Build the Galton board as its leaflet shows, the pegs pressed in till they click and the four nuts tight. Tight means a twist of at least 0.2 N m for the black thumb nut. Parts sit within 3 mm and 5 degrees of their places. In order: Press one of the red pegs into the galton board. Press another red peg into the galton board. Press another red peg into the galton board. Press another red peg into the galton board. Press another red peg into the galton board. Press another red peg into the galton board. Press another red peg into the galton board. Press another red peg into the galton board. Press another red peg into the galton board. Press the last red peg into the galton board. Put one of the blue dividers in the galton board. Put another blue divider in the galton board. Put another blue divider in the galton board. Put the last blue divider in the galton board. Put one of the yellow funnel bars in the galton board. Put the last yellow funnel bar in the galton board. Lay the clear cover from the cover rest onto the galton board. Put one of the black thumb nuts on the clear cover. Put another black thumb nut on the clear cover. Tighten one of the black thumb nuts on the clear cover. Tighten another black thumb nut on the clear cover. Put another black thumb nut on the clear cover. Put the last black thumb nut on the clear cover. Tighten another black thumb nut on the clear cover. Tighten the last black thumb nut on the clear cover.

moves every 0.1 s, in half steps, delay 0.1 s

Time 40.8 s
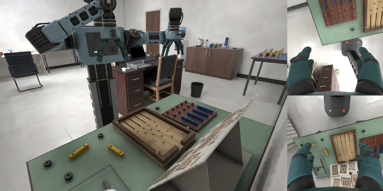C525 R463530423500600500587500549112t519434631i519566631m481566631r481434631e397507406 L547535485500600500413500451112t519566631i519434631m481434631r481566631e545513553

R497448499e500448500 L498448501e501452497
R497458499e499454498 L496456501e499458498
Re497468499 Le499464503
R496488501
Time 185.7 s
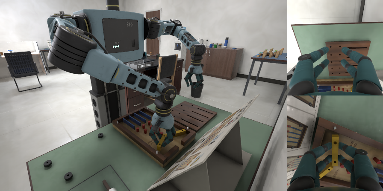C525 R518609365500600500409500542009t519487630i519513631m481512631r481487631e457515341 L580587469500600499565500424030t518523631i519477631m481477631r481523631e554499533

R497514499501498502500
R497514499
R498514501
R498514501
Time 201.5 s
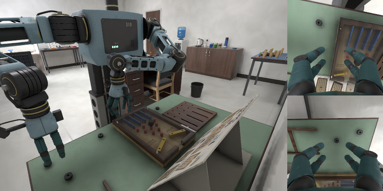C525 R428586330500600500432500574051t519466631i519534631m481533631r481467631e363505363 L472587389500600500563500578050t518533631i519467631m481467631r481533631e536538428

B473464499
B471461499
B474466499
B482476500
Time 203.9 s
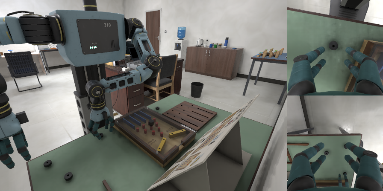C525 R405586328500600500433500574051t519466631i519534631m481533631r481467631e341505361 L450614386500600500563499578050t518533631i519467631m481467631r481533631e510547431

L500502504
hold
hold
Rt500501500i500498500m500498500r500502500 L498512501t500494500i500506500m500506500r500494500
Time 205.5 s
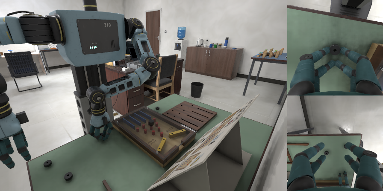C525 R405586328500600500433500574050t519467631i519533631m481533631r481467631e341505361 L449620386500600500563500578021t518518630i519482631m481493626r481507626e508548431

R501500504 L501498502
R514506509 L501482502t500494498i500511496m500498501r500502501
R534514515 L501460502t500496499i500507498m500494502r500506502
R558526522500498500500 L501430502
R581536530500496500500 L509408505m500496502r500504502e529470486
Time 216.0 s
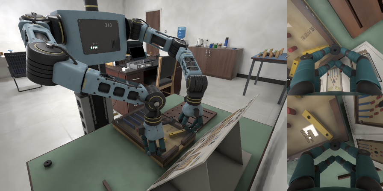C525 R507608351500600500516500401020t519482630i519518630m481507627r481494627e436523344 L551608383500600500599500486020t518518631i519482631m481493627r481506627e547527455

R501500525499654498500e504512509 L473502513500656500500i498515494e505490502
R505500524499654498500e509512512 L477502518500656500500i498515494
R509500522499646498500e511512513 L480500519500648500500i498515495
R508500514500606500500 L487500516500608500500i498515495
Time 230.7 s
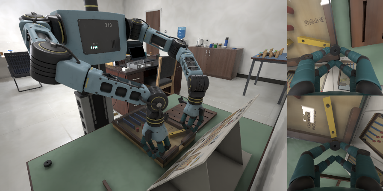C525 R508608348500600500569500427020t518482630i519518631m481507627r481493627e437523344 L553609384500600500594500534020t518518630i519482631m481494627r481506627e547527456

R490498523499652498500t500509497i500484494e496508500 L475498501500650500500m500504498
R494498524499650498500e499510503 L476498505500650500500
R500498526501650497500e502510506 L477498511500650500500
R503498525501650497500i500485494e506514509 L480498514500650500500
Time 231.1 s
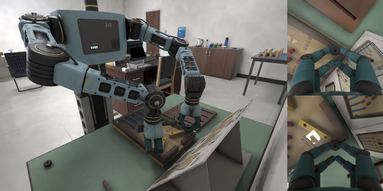C525 R507608352500600499493499400020t518482630i519518631m481507627r481494627e437524344 L550609384500600500589500454020t518518630i519482631m481494627r481506627e548526456

R509498522502652499500e510512513 L483498517500652500500
R512498519502644499500e512512515 L487498520500644500500
R510498513500606500500 L491498516500606500500
hold
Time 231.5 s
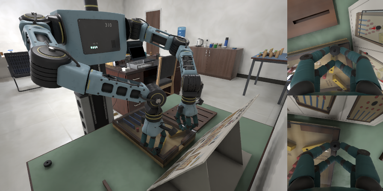C525 R509608355500600500423500436020t518482630i519518631m481507627r481494627e438526346 L547609387500600500529500404020t518517630i519481631m481494627r481506627e549524458

R501498504499526498500 L497498503500526500500
Lt500495499i500511496m500499500r500501500
Lt500496499i500510497m500498501r500502501
R496498501500500500500 Li500512496m500499500r500501500
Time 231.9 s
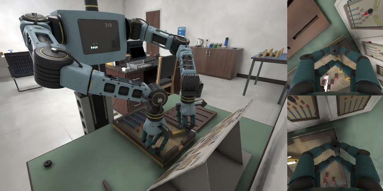C525 R509608356500600499413500451020t518482630i519518631m481507627r481494627e438526346 L547609388500600500511500401020t518518630i519481631m481493627r481507627e549524458

Rt500506498i500489496m500498499r500502499 Li500510497m500501500r500499500
R496498501500496500500t500502500i500496499m500499500r500501500 L497498499500496500500t500499500i500503499r500499500
R496498500500486500500t500499500i500501500m500501500r500499500 L497498499500486500500t500501500i500499500m500499500r500501500
R490498496500448500500t500497500i500503500m500503500r500497500 L500498494500448500500t500503500i500497500m500497500r500503500
R486498491500406500500t500495500i500505500m500505500r500495500 L504498488500406500500t500505500i500495500m500495500r500505500
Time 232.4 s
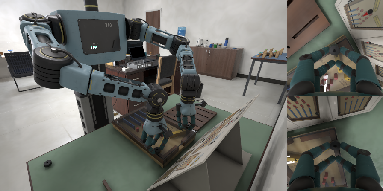C525 R509608355500600500417500444024t519480631i519520631m481508628r481492628e438526346 L547609387500600500519500402024t518519630i519479631m481492628r481508628e549524458

R485498484500372500500t500490500i500509500m500515502r500485502e494490490 L507498484500372500500t500509500i500491500m500485502r500514502e491510482
R486500480500356500500t500494500i500506500m500515503r500484503e496486491 L510498483500356500500t500506501i500494500m500485503r500515503e491510482
R489500478500352500500t500497500m500513503r500486503 L516498485499352498500i500497500m500487503r500513503e491508484
R493498477498350501500m500508502 L519498488499350498500m500492502r500508502e491510484
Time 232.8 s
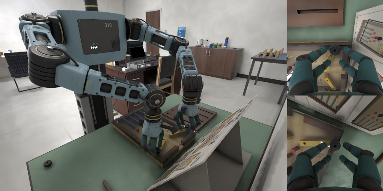C525 R507608353500600500476500403038t519472631i519527631m481522630r481478630e436524344 L549609385500600500580500439038t518527631i519472631m481478630r481522630e548525456

R499498477498350501500m500505501r500495501 L521498494499350498500r500505501
R504498477499348503500 L519500499500350500500m500497500
R509498479501348502500 L521500505500350500500
R512498482501348502500 L521500509500348500500
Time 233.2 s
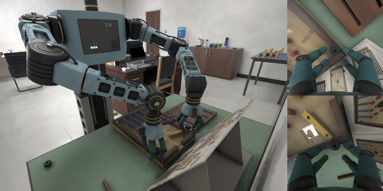C525 R508608349500600500555500416038t519473631i519527631m481526631r481474631e437523344 L552609384500600500599500517038t518527631i519472631m481474631r481526631e547527456

R516498487500348500500e520496513 L520498513500348500500t500501500e499508509
R518498491500348500500e524496516 L516498517499348498500e503506512
R519498494498348501500e526496518 L513498521499350498500e502504516
R521498498498348501500e526500522 L507498523500350500500e503508518
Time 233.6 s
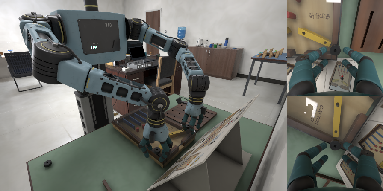C525 R511608347500600500599500484038t519473631i519527631m481527631r481473631e440522346 L556609386500600500554500584039t518527631i519472631m481473631r481527631e547528458

R521498505500350500500e526502522 L503498525500350500500e502510521
R521498509500350500500e524502523 L499498524500350500500e501510523
R518498512500350500500e521502522 L494498524500348500500e501512523
R516498517500348500500e521502520 L490500523500348500500e499512524
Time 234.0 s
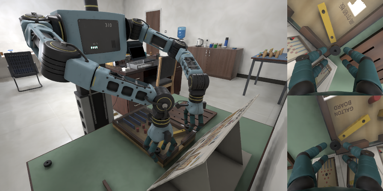C525 R515608348500600500579500561038t519473631i519527631m481527631r481473631e444522349 L556609390500600500475500597039t518527631i519472631m481473631r481527631e548530462

R510500520498348501500e517502517 L485498521500350500500e497514520
R507500523498348501500e513502512 L480498519500350500500e497514519
R501498523500348500500e507500508 L477498513499350498500e495516515
R497498525500348500500e503498503 L473500508499348498500e493518509
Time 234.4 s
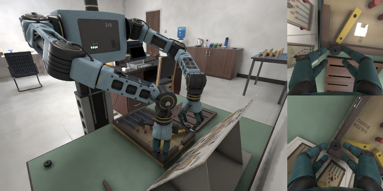C525 R516608351500600499508501600038t519473631i519527631m481527631r481473631e446522351 L554609393500600500412500547039t518527631i519472631m481473631r481527631e547532466

R493498524500348500500e500498500 L474500504500348500500e491520506
R487500522500350500500e496496495 L474500500500348500500e489520500
R484498519500350500500 L476498494500350500500
R481498516498350501500 L477498490500350500500
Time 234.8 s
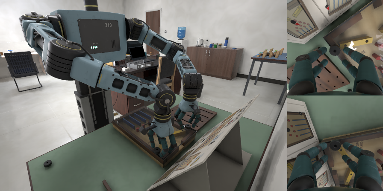C525 R515608355500600500432500573038t519473631i519527631m481527631r481473631e445522350 L550609393500600500406500467039t518527631i519472631m481473631r481527631e546535467

R477498511498348501500 L479498485500350500500
R476498510499356503500e489492487 L481498484500356500500
R480498504501394502500 L487500488502394499500
hold
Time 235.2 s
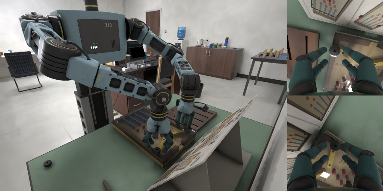C525 R512608356500600499400500505038t519473631i519527631m481527631r481473631e443521348 L547608390500600500455500411039t518527631i519472631m481473631r481527631e543539466

hold
L497498499499492498500
hold
hold
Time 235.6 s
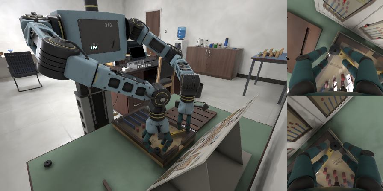C525 R512608356500600500400500494038t519473631i519527631m481527631r481473631e443520347 L547609390500600500465500406039t518527631i519472631m481473631r481527631e543540465

hold
R498500501499502498500t500505500i500494500m500494500r500506500 L498498501500502500500t500493500i500506500m500506500r500494500
R499500503499504498500t500503500i500496499m500497499r500503499 L499498503500504500500t500497499i500504499m500503499r500497499
R499500503500506500500t500509498i500484496m500485496r500515496 L499498503500506500500t500489497i500516496m500515496r500484496
R499498503500514500500t500504500i500495500m500495500r500505500 L499498503500514500500t500494500i500505500m500504500r500495500
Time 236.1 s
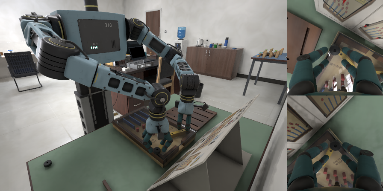C525 R512608356500600499400500495031t519476631i519524631m481523631r481477631e443520347 L547609390500600500464500407031t518523631i519476631m481476631r481523631e543539465

R506498500500550500500t500504501i500497501 L503498507500552500500t500497501i500503501m500503501e509486501
R514498497499592498500t500502501i500503501m500499502r500501502 L507498512498594501500t500503501i500497501m500501502r500499502e513480506
R517500493499626498500t500505499i500490497m500492498r500508498 L513498516500628500500e516476509
R517500489499644498500t500513494i500476490m500479491r500522491 L517498517500642500500t500491497i500514495m500511496r500488496e516476507
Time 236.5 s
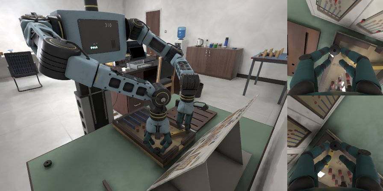C525 R513608356500600499403500525024t519481631i519521631m481517631r481482631e444521349 L548609391500600500437500422026t518520631i519479631m481482631r481518631e545537466

R514498486501650497500t500518491i500469484m500473485r500527485 L519498514500648500500t500481493i500527489m500523489r500477489e514478503
R512498482501650497500t500515493i500473487m500482490r500518490 L519498510500650500500t500477490i500533484m500528485r500472484e513478499
R509496479501650497500t500516495i500474489m500487494r500512494 L520498503500650500500t500480491i500528486m500518490r500482489e510480492
R504496477500650500500t500514495i500475490m500489495r500511495 L522498500500650500500t500482493i500527488m500512494r500488493e508480488
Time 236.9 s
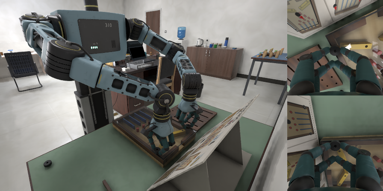C525 R516608354500600500451500587019t518483630i519518630m481506626r481495626e445522350 L551609393500600500400500491020t518517630i519481630m481494626r481505626e547533467

R499496477500652500500i500476490r500510495 L521498494500650500500t500484494i500524490m500510495r500490495
R495498476500652500500t500513496i500477491m500491496r500509496 L520496490500652500500t500485495i500523491m500509496r500491496
R489498478499652498500t500511496i500479492m500493497r500507497e493500494 L516498485500652500500i500522491m500508496r500492496
R484498481499650498500t500510497i500481493m500495498r500506498e489498489 L512498482500650500500t500486496i500521492m500507497r500493497
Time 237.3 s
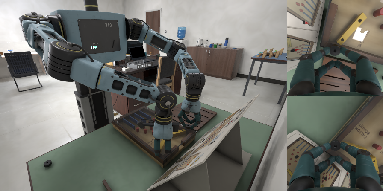C525 R516608350500600500532500595020t518483630i519519631m481506627r481494627e445523351 L555609392500600500426500567021t518518630i519481631m481494627r481505627e548531465

R480498482499650498500t500509497i500483494m500496499r500504499e488498485 L509498479500650500500t500487495i500520492m500506497r500494497
R477498485500650500500t500508497i500484494m500497499r500503499e483498485 L504498477500650500500t500488496i500518493m500505498r500495498
R475498491500652500500t500508498i500485495m500498499r500502499e483500485 L499498477500652500500t500489496i500517494m500503499r500496498
R473498496500652500500t500507498i500486495m500499499r500501499e481500484 L495498476500652500500t500490497i500516495m500502499r500497499
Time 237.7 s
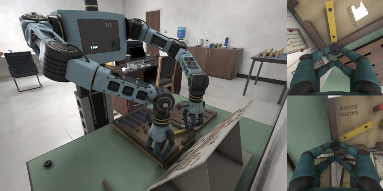C525 R513608347500600499591500542020t518482630i519519631m481506628r481494628e442523348 L556609389500600500498500600021t518518631i519481631m481494627r481506627e547529461

R472498500501652497500i500487496e477500481 L489498478500652500500i500515495m500502499r500498499
R474498504501652497500t500507498i500488496m500499500r500501500e478500483 L486498480499650498500t500491497i500514495m500501499r500499499
R476498510501650497500t500506498m500500501r500500501e481502486 L481498484499650498500
R478498515502650499500e486504491 L478498487500650500500m500501500r500499500
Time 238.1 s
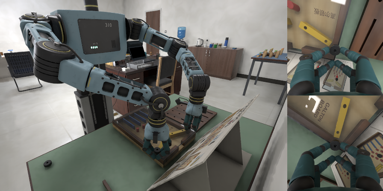C525 R510608347501600499592499461021t518482631i519519631m481507628r481493628e439522345 L555609385500600500572500569021t519518631i519480631m481493627r481506627e547528457

R481498518502652499500i500489496e489506494 L475498491500652500500
R485498521502652499500r500500499e490508496 L474498495500652500500
R490498523500652500500t500505499i500490497m500501500r500499500e494508500 L475498501500650500500
R494498524500652500500e497510503 L474496506500650500500
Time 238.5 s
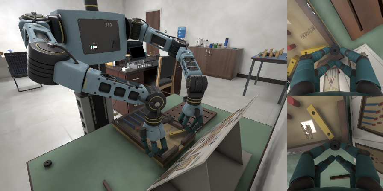C525 R507608350500600500534499406021t518482631i519519631m481508629r481492628e437523344 L552609384500600500600500493021t519518631i519480631m481492628r481507628e547526456

R500498526500652500500i500491497r500499500e503510507 L477498511500650500500t500492497i500513495r500499499
R505498524499652498500m500501500e506512510 L478498515500650500500i500513496m500500499
R509498522499650498500r500499500e510512513 L481498518500652500500t500492498
R512498519501644497500e514512514 L486496519500644500500
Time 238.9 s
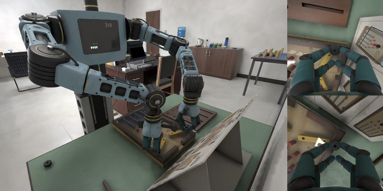C525 R508608354500600499453499412021t518481631i519519631m481509629r481491628e437525345 L548609385500600500563500423022t519518631i519480631m481492627r481507627e548525457

R510498513499604498500 L491498516500606500500t500491497i500515495m500502499r500498499
R505498507499562498500 L493498509
Li500514495m500502500r500499500
R499498503500508500500 L496498501500508500500t500492497m500501500
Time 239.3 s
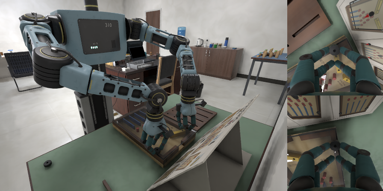C525 R509608355500600499414500449021t518481631i519519631m481509629r481491628e438526346 L547609388500600500513500401022t519517631i519480631m481492627r481506627e549524458

hold
Lr500499500
Lt500493498i500513496r500500499
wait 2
R497498503
R497496503 Lt500492497i501514495r500499500
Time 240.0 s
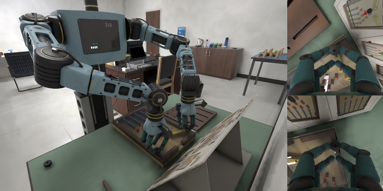C525 R510608356500600499413500450021t518482631i519519631m481509629r481491628e438526346 L547609388500600500511500401022t519517631i519480631m481492627r481507627e549524458

hold
Li501515495r500498500
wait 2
R496498501500496500500t500502499i500495499 L498498501500496500500t500496499i500508498r500499500
R494498502500486500500t499500500i500499500 L497498499500486500500t500499500i500499500m500501500r500501500
R490498497500448500500t500498500i500502500m500502500r500498500 L500498494500448500500t500502500i500498500m500498500r500503500
R486498491500406500500t500496500i500504499m500505500r500495500 L504498488500406500500t500504500i500496500m500495500r500505500
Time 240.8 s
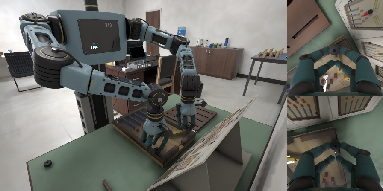C525 R509608356500600499418500443023t518481631i519521632m481509629r481491628e438526346 L547609387500600500520500402024t519518631i519478631m481492627r481508627e549524458

R483498485500374500500t500490500i500509499m500514501r500487501e491490488 L509498484500374500500t500509500i500492500m500487502r500513502
R486498480500358500500t500493500m500514502r500486502e494488490 L511498485500358500500i500494500m500486503r500515503e491510482
R489498478500352500500i500504500m500512502r500488502e497486493 L516498485499352498500i500497500m500487503r500514503e491508484
R495498476500348500500m500508501r500492501e500490496 L517498489499350498500m500491502r500509502e493508488
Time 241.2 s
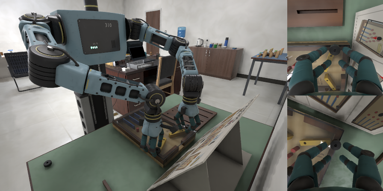C525 R507608353500600499475500403039t518473631i519528631m481522630r481478630e436524344 L549609385500600500579500439038t519527631i519472631m481479630r481521630e548525456

R499498477500348500500i500499500r500495501e504492500 L519498494499350498500r500506501e494510491
R502498478498348501500e510494503 L521498498500350500500m500497501e494510496
R507498480498348501500e514496507 L521498505500348500500e496510500
R512498482498348501500e518498512 L521500509500348500500e497510503
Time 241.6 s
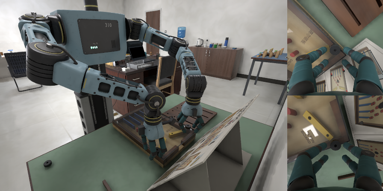C525 R508608349501600500555499416038t518473631i519528631m481527631r481473631e437523344 L553608384500600500599500517039t519527631i519472631m481474631r481526631e547527456

R516498485498348501500e521500515 L520500513500348500500m500499500e499510509
R520498490499350503500e524500518 L517500517500350500500e499510513
R521498494498350501500e525502520 L513498521500350500500e502510516
R521498498500348500500e526502522 L507498523500350500500e504510520
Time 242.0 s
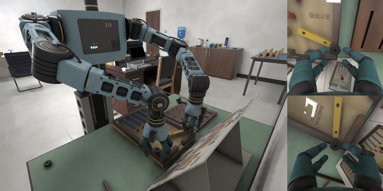C525 R511608347500600499599500484038t518473631i519528631m481527631r481473631e440522346 L556609386500600500554500584039t519527631i519472631m481473631r481527631e547528458

R521498505500348500500e526502522 L503498525500350500500e503508523
R519498510500348500500e526504522 L499498524500350500500
R518498512498348501500e524502523 L494498524500348500500
R516500517498348501500e519502520 L488500524500348500500
